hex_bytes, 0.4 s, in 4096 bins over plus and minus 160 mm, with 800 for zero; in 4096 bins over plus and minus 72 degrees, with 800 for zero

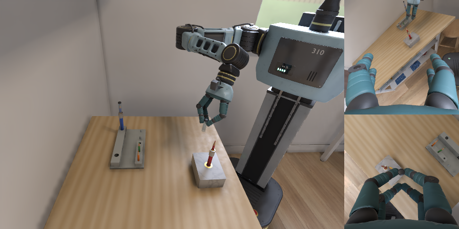R 147 358 505, -29 87 -39, -80 -1 59, 8, tips 19 -12 130, 19 12 131, -19 6 130, -19 -6 130. L 474 231 312, -81 57 16, 46 43 78, 112, tips 19 66 131, 19 -66 131, -19 -66 131, -19 66 131. Base. Camera 551, 4 56 83, 100 -8 0

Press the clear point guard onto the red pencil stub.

84366C7838367FC7AAFFF8008008008008008008008008008008008007FB7FF7FD800800800000800800800800800800800800800800800800800800800
